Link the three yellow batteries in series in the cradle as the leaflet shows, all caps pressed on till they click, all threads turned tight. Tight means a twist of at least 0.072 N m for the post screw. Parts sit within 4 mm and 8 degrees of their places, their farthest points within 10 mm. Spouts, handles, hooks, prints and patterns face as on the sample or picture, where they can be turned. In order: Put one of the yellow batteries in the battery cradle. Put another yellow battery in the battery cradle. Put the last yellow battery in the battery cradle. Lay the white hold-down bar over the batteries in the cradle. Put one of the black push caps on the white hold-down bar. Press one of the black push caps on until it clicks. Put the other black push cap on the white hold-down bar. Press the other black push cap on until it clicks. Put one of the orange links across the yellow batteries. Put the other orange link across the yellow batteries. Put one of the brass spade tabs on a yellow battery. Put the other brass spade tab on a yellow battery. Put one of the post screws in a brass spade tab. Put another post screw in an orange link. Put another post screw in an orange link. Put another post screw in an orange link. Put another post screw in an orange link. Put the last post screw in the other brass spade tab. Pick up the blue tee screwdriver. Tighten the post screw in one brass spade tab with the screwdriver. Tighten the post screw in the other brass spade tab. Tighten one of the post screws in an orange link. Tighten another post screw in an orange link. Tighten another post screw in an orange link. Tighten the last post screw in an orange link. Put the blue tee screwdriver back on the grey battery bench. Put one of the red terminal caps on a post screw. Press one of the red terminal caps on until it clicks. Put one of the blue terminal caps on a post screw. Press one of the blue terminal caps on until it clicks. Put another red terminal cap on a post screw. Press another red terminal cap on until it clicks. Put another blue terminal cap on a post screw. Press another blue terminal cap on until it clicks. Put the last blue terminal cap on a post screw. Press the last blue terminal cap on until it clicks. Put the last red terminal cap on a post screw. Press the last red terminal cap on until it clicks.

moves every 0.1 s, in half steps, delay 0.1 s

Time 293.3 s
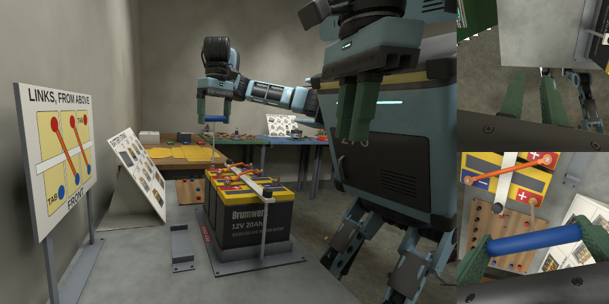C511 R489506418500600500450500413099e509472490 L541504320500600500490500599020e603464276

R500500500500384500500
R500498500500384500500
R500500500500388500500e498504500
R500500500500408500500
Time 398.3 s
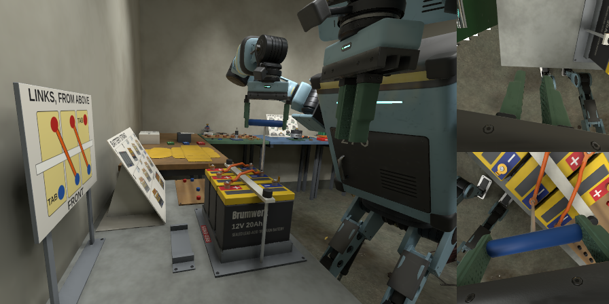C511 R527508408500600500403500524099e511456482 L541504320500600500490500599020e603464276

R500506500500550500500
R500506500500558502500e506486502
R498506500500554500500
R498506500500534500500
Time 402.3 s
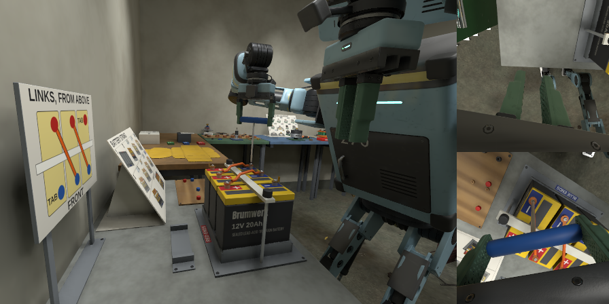C511 R522507428500600500584500445099e513475501 L541504320500600500490500599020e603464276

R500504498500582500500e506486504
R500504498500604500500
R500504498500614500500
R500506498500616500500
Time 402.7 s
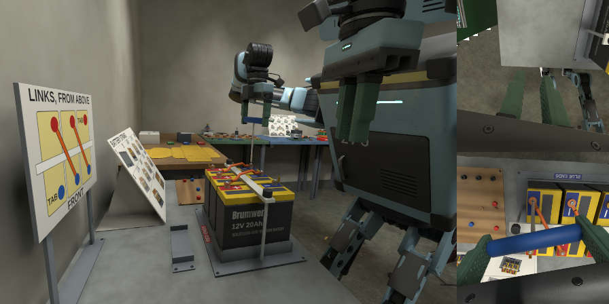C511 R522507428500600500534500406099e514473502 L541504320500600500490500599020e603464276

R500506498500618500500e504490504
R500506498498616500500
R498506498498618500500e506490504
R498506498498618500500
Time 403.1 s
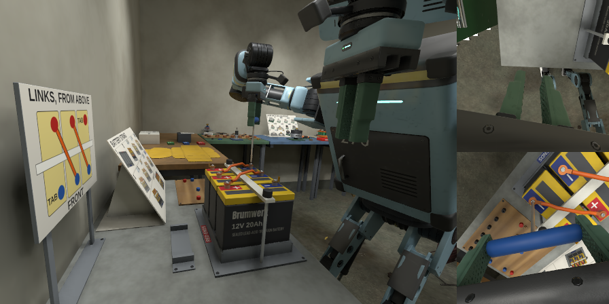C511 R522507428500600500449500414099e515470502 L541505320500600500490500599020e603464276

R498506498500616500500e506486504
R498506498500616502500
R498506498498618502500
R496506500498618502500
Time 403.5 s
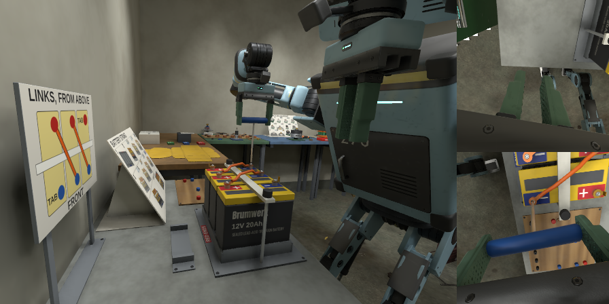C511 R522507428500600501401500484099e516468503 L541504320499600500490500599020e603464276

R496506500498616502500e507488509
R496506500500618502500
R498506500500618502500
R498506502500616502500e506490504
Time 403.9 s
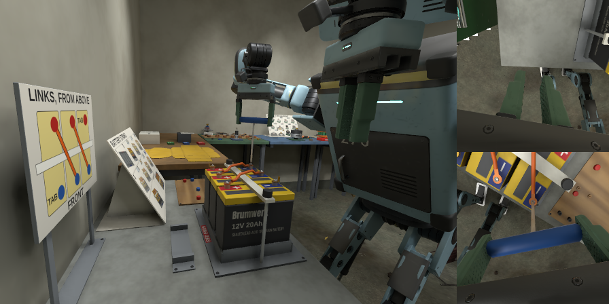C511 R521507428500600500425500566099e517465503 L541504320499600500490500599020e603464276

R498506502500616502500
R498506502500616502500
R500506502500616502500e508488507
R500506502500614502500
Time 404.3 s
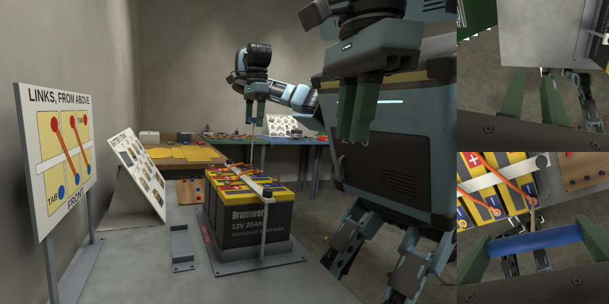C511 R521507428500600500501500600099e518463504 L541505320500600500490500599020e603464276

R500506502500596502500
R500504502500570500500
R498498500500538500500
R498492500500510500500
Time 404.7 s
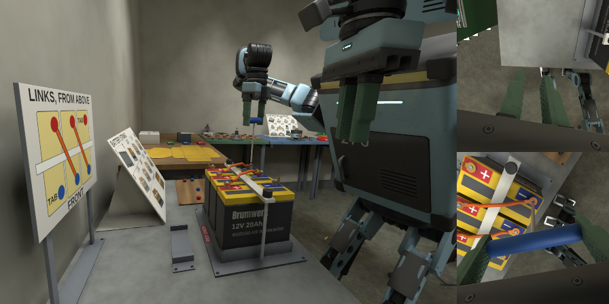C511 R521507428500600500560500580099e519462505 L541505320500600500490500599020e603464276

R500490500500478500500
R500494500500448500500e500498500
R500498500500418500500
R498500498500396500500
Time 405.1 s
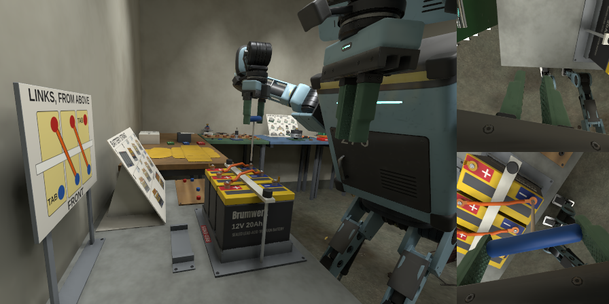C511 R521505428500600500538500593099e518462504 L541504320499600500490500599020e603463276

R498502498500386500500e494510496
R500500498500386500500
R500498498500384500500
R500500500500384500500e496510498
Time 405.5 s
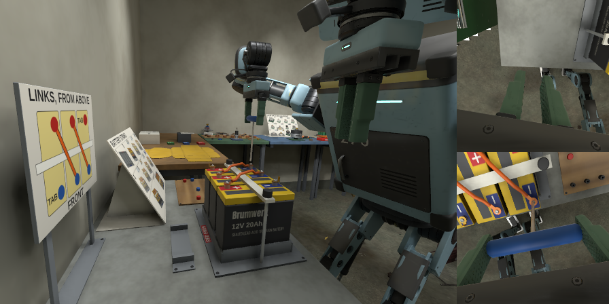C511 R521506428500600500455500589099e517465504 L541504320500600500490500599020e603463276

R500500498500386500500
R502500498500386500500
R502500498502384500500
R502500500500384500500e496508494
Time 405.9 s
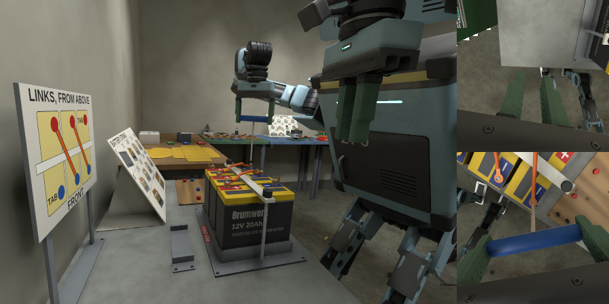C511 R521506428500600500403500523099e516467502 L541505320500600500490500599020e603463276

R500500500500384500500
R500498500500384500500
R502500500500384500500e496510498
R502500500500384500500
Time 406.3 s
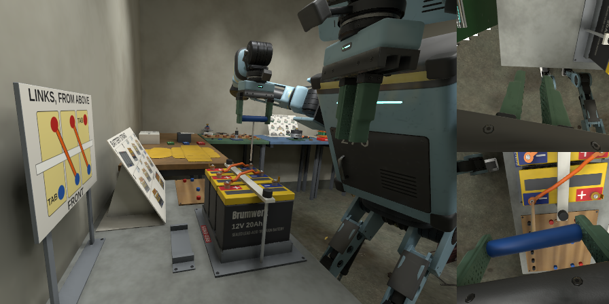C511 R521505428500600500420500440099e515470502 L541504320500600500490500599020e603464276

R502500500500384500500
R502500500500384500500e496512500
R500500502500386500500
R500500502500386500500
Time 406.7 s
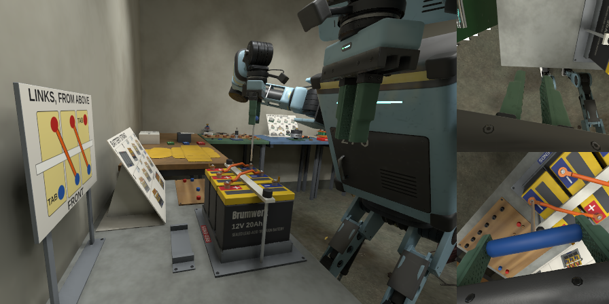C511 R522506428500600500495500400099e514472501 L541505320500600500490500599020e603464276

R500500502500384500500e498508498
R500500502500388500500
R500498500500408500500
R500500500500432500500
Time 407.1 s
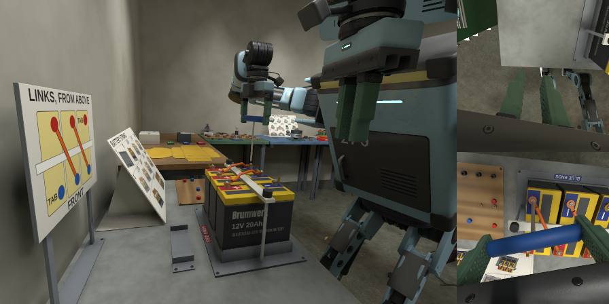C511 R522506428500600500571500430099e513475501 L541504320500600500490500599020e603463276

R500506500500464500500
R500514500500488500500
R500510500500498500500
hold
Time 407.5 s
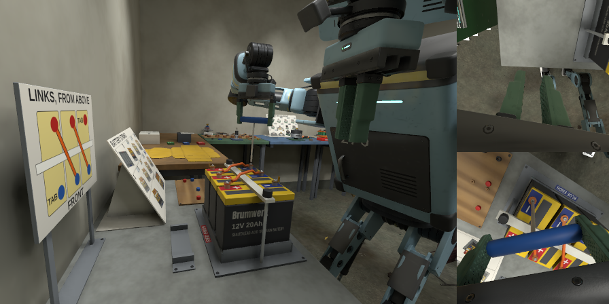C511 R522507428500600500586500448099e513476501 L541504320500600500490500599020e603463276

hold
R500504500500526500500
R500504500500554500500e502492504
R500504500500584500500
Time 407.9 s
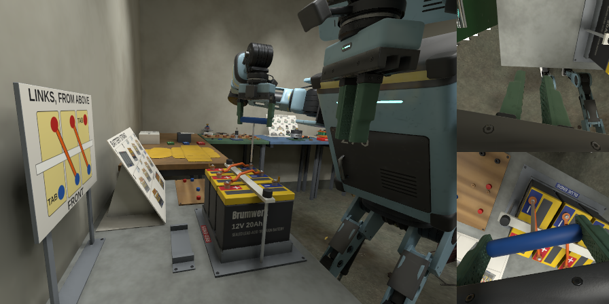C511 R522507428500600500574500433099e513475501 L541505320500600500490500599020e603464276

R500504500500606500500
R500504498500616498500e504490504
R500504498500616500500
R500502498500616500500e504488504
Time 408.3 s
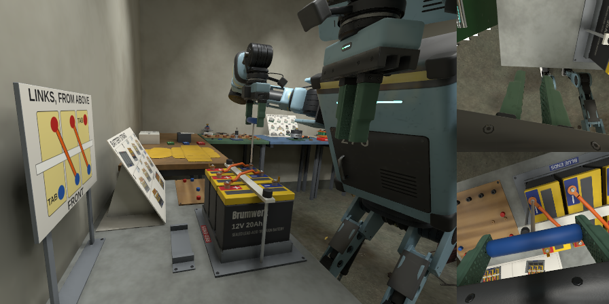C511 R522507428500600501501501400099e514473501 L541504320500600500490500599020e603463276

R500502498498618500500
R500502498498616500500e506488506
R500502498498616500500
R498502498498616500500e506488504
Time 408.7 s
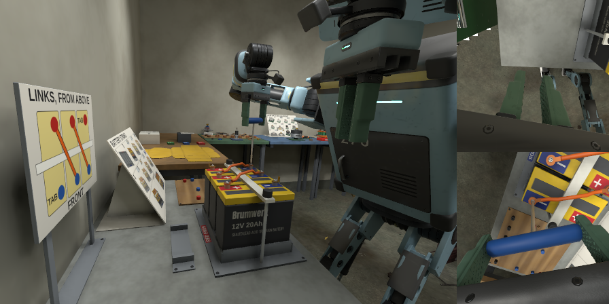C511 R522507428500600501424500436099e514470502 L541504320500600500490500599020e603463276

R498502498498616500500
R498502498498616500500
R498502498498614502500e506488504
R498504500498616502500
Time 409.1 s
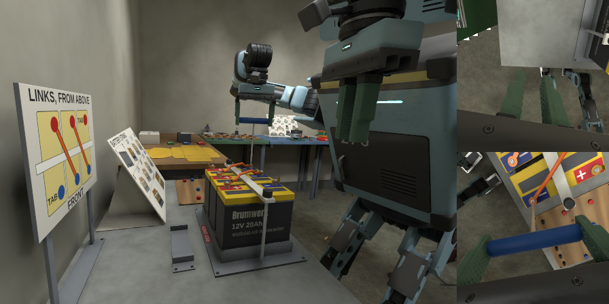C511 R521507428500600501401500517099e515468502 L541505320500600500490500599020e603463276

R498504500498618502500
R498504500498616502500e508488507
R498504500500614502500
R498504502500616502500
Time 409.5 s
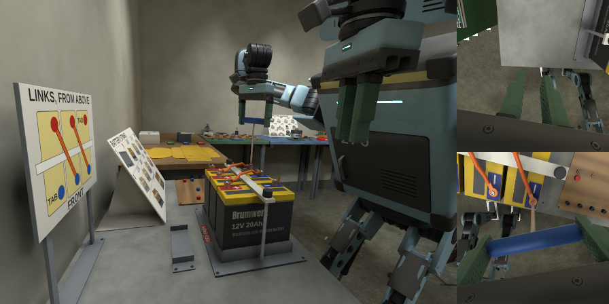C511 R521507428500600500450500587099e517465503 L541505320500600500490500599020e603464276

R498504502500616502500e508486507
R498504502500616502500
R500504502500612502500
R500502502500592502500
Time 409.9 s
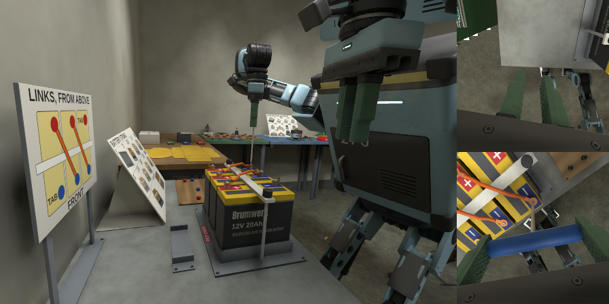C511 R521507428500600500534500594099e518463504 L541505320500600500490500599020e603464276

R500502502500566500500
R498496500500538500500
R500490500500510500500
R500490500500476502500e502492498
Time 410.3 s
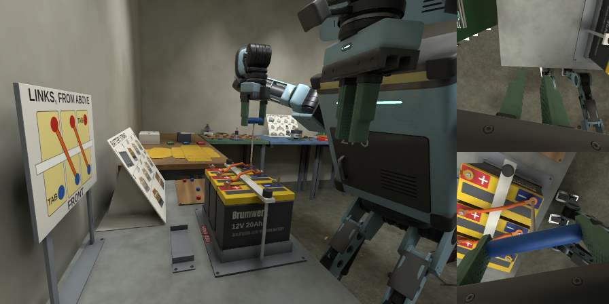C511 R521506428501600500561500579099e518462504 L541505320500600500490500599020e603464276

R498496500500446502500e500498500
R498500500500418500500
R498500500500396498500
R500500498500386500500e494512496
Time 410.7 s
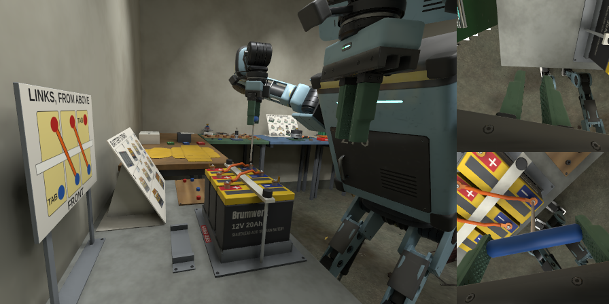C511 R521506428500600500508500600099e517464504 L541505320500600500490500599020e603463276

R500500498500386500500
R500500498500386500500e496506496
R500500498500384500500
R500498498500384500500
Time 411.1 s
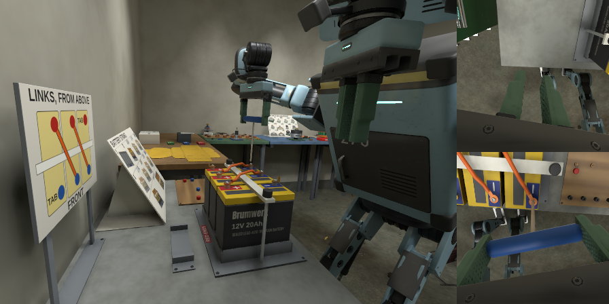C511 R521506428500600500429500570099e516466503 L541504320500600500490500599020e603464276

R500500500502386500500
R502500500500386500500e496508496
R502500498500384500500
R502500498500384500500
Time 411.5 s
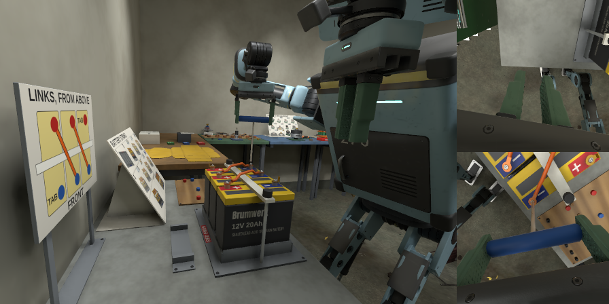C511 R521506428500600500400500490099e515468502 L541504320499600500490500599020e603463276

R502500500500384500500e496510496
R502500500500384500500
R502498500500384500500
R500500500500384500500e496512500
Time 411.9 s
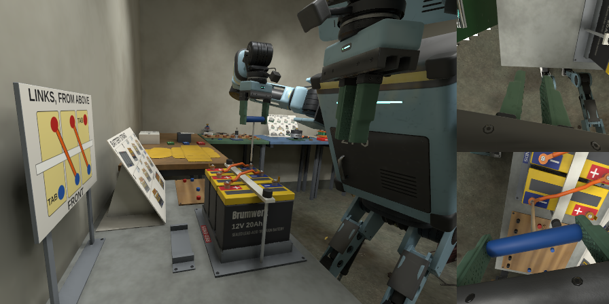C511 R522506428500600500444500417099e514471501 L541505320500600500490500599020e603464276

R500500502500386500500
R502500502500386500500
R502500502500384500500e498510500
R500500500500384500500
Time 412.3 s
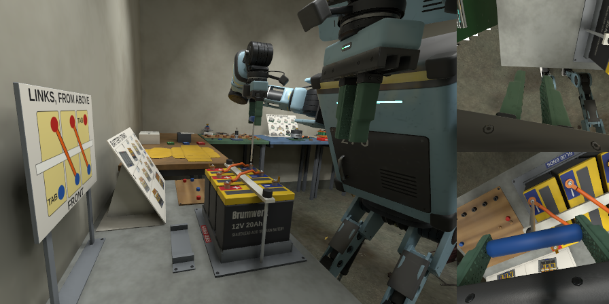C511 R522506428500600500528500404099e513474501 L541505320500600500490500599020e603464276

R500498502500388500500
R500500502500408500500e498508500
R500502500500434500500
R500506500500464500500
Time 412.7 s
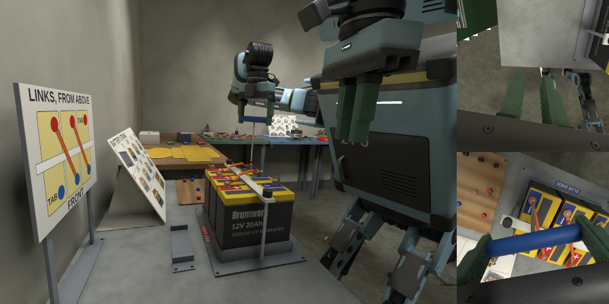C511 R522506428500600500583500444099e513476501 L541505320500600500490500599020e603464276

R500510500500488500500
hold
hold
R500504500500524500500
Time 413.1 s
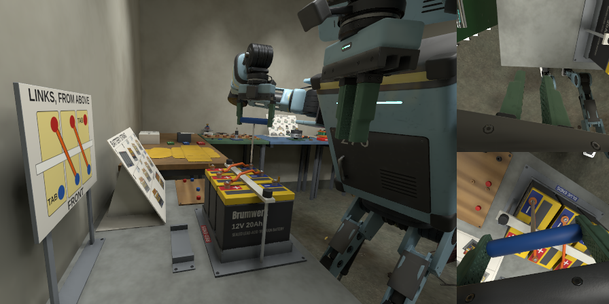C511 R522507428500600500585500448099e513477501 L541504320500600500490500599020e603464276

R500504500500554500500
R500504498500584500500e502488504
R500504498500604500500
R500504498498614500500
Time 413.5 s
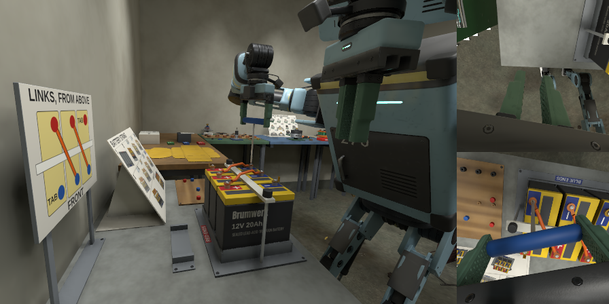C511 R522507428500600501544501410099e513475501 L541504320499600500490500599020e603463276

R498504498498618500500
R498504498498618500500e506488504
R498504498498616500500
R498504498498618500500
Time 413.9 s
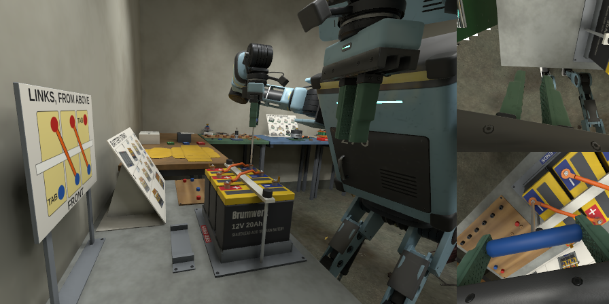C511 R522507428500600500459500409099e514473502 L541505320500600500490500599020e603464276

R498504498500618500500e504488502
R498504498500618500500
R498504498498616502500
R498504498498616502500e506490506
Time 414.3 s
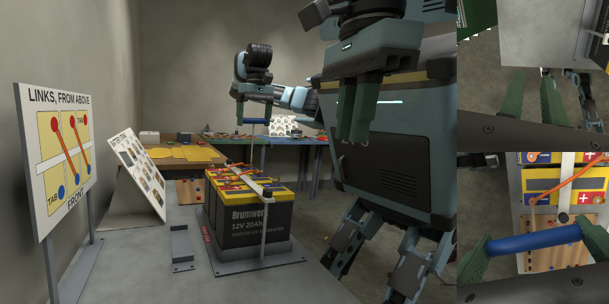C511 R521507428500600501404500474099e515470502 L541505320500600500490500599020e603464276

R498504500498616502500
R496504500498618502500e507488509
R496504500500616502500
R498504500500618502500
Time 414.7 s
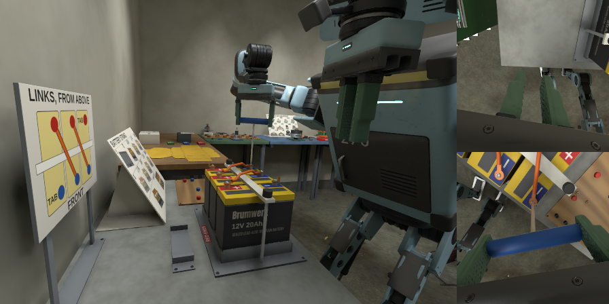C511 R521507428500600500418500557099e516468503 L541504320499600500490500599020e603463276

R498504502500618502500e508486507
R498504502500618502500
R498504502500616502500
R500504502500616502500
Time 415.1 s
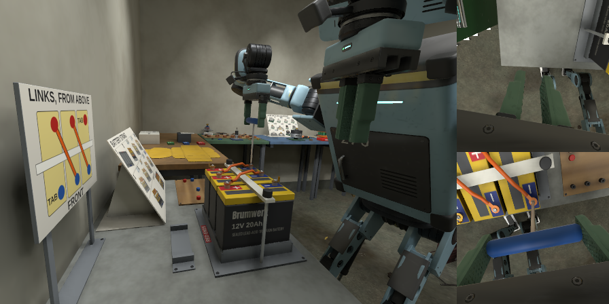C511 R521507428500600500491500600099e517465504 L541505320500600500490500599020e603464276

R500504502500614502500e506490504
R500504502500594500500
R500504502500568500500
R500498500500538500500
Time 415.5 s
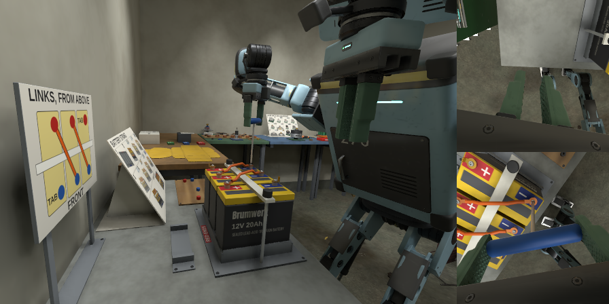C511 R521507428500600500557500582099e518464504 L541504320500600500490500599020e603464276

R500492500500508500500
R498492500500478500500
R498496500500450500500e500498498
R500498500500418500500
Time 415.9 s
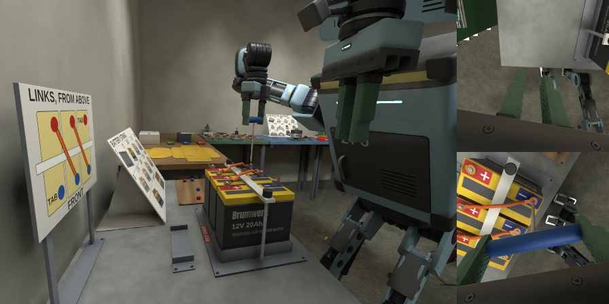C511 R521506428500600500545500589099e518463504 L541505320500600500490500599020e603464276

R500498498500396500500
R498500498500388500500e494510496
R498500498500384500500
R500500498500384500500
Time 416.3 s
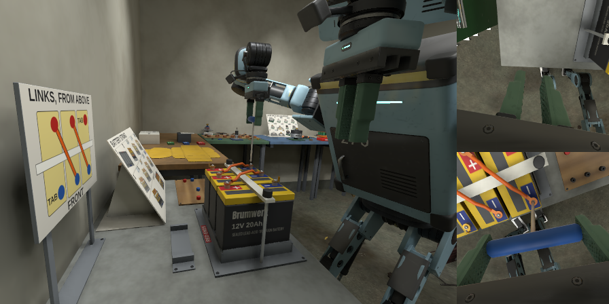C511 R521506428500600500465500594099e517466504 L541504320500600500490500599020e603464276

R500500498500384500500e494510494
R500500498500386500500
R502500500500384500500
R502500500500384500500e496508496
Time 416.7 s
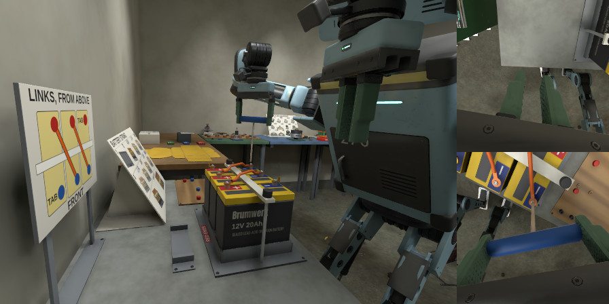C511 R521506428500600500406500534099e515469503 L541505320500600500490500599020e603464276

R500500500500384500500
R502500498500384500500
R502500498500384500500e496508498
R502498500500384500500
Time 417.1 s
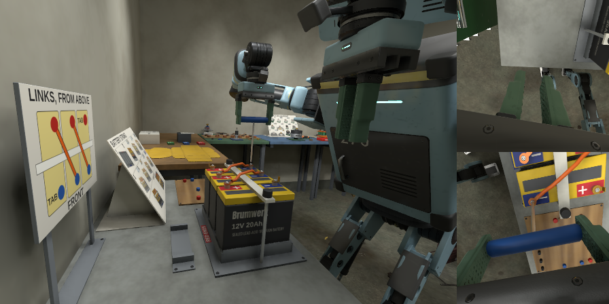C511 R521506427500600500414500449099e514471502 L541505320500600500490500599020e603464276

R502498502500386500500
R502500502500384500500
R500502500500384500500e496512498
R500500500500384500500
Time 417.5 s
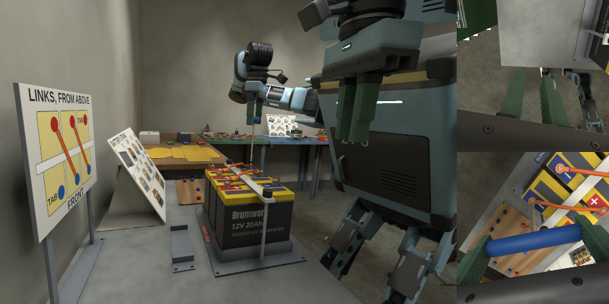C511 R522506428500600500484500401099e513474501 L541504320500600500490500599020e603464276

R502498500500386500500
R502500502500384500500e498510500
R500500502500388500500
R498500502500408500500
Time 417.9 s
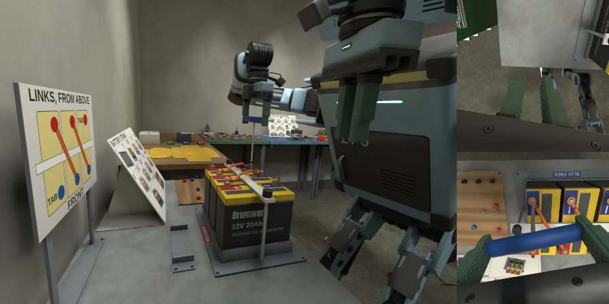C511 R522506428500600500565500424099e513476500 L541504320500600500490500599020e603463276

R498502500500434500500
R500506500500464500500
R502510500500488500500
R500508500500498500500
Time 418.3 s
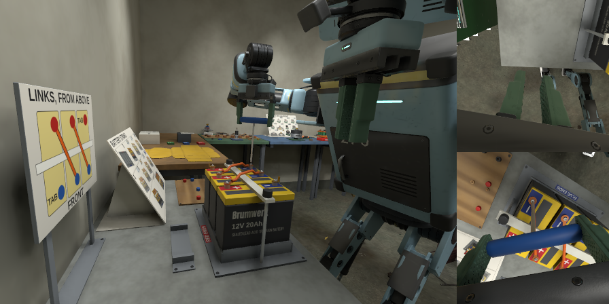C511 R522507428500600500585500448099e512478500 L541505320500600500490500599020e603463276

R500504500
hold
hold
R500504500500526500500e503492508
R500504500500554500500
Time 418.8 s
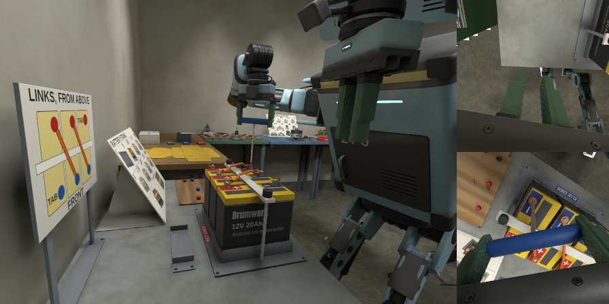C511 R522507428500600500584500447099e513477500 L541505320500600500490500599020e603463276

R500504498500584500500
R500504498500606500500
R500504498498614500500e504488506
R500504498498616500500
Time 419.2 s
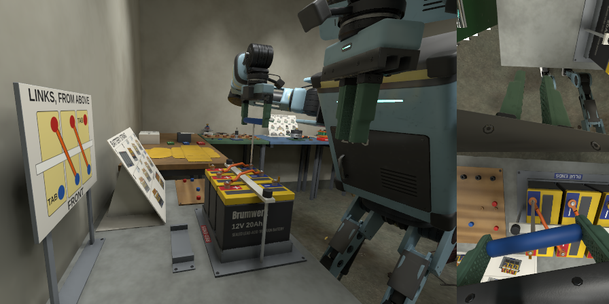C511 R522507428500600501533501406099e513475501 L541505320500600500490500599020e603463276

R498504498498618500500
R498504498498618500500e506488502
R498504498498618500500
R498504498498618500500
